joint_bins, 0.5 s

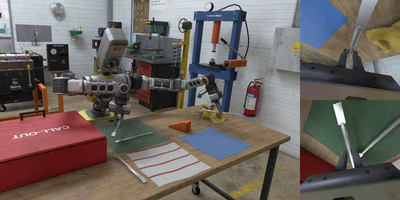R joints 107 28 -97 104 -75 94 -68, 397 -90 70, -3 -10 -99, 60 80 -10, 19. L joints 81 61 -58 70 59 -92 40, 552 526 109, 35 28 -89, -62 78 0, 18. Torso joints 253. Base. Camera 1479 -629 573, -79 54 -28, 55 83 5

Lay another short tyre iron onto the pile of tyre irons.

128 138 128 135 128 129 131 0 130 115 128 120 126 130 124 1 128 128 128 133
